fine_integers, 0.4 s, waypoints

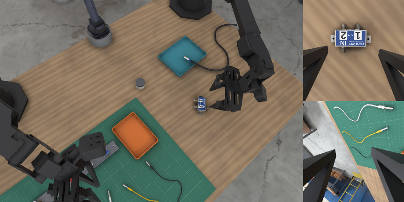R 539 -296 173, 61 22 -76, -79 27 -55, 46. L 505 167 64, -24 -26 -94, -70 71 -2, 66. Camera 594 -210 701, -30 28 -91, 60 80 5
53870,-29645,17277,-15622,19055,-2972,4600,50547,16678,6435,10654,-26011,2153,6600

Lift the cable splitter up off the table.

52101,-18550,17585,-17833,14121,-3635,4600,50648,16075,5140,10695,-25998,2209,6600
